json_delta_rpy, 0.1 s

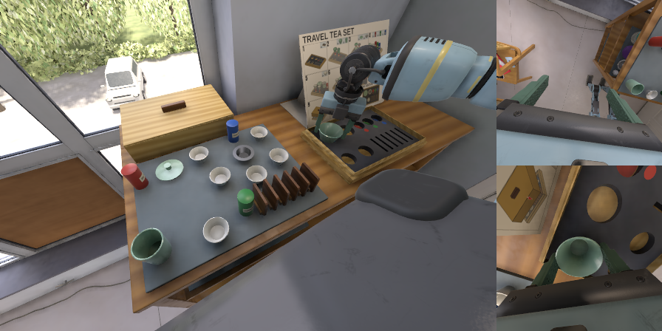R 462 -507 49, -1 0 -100, -80 -60 1, 76. L 445 380 293, 0 0 -100, 0 -100 0, 110. Base. Head -30 51. Camera 195 -38 441, 55 -32 -78, -50 -87 0

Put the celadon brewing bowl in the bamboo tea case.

{"right": {"position": {"x": 0.1, "y": -0.1, "z": -0.4}, "grip": 0.80}}
